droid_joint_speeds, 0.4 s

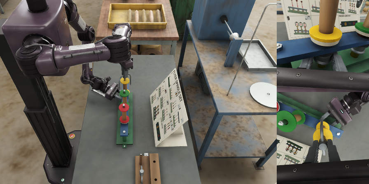R joints 93 -8 -107 85 -73 6 154, 386 106 261, -2 -1 -100, -48 88 0, 20. L joints 17 34 -106 72 67 -4 -126, 386 105 59, 89 -40 -24, -41 -91 1, 37. Torso joints 875. Base. Camera 424 -877 1124, 3 70 -72, 100 -3 2

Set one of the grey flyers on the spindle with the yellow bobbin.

[0.00, 0.00, 0.00, -0.01, 0.00, 0.00, 0.00, 0.68, 0.00, 0.00, 0.00, 0.00, 0.00, 0.00, 0.00, 0.99, 0.000, 0.000, 0.000, 0.000]
